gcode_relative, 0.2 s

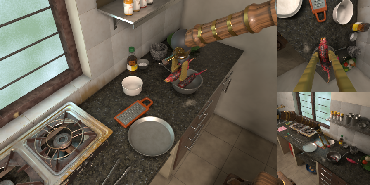R 774 -195 204, 16 -42 -89, 93 -23 28, 43. Camera 394 653 947, 44 -56 -71, -79 -62 0

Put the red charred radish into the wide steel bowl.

G91 G1 X-14.4 Y-44.7 Z-8.3 A-1.8 B-0.3 C0.2 S34.0
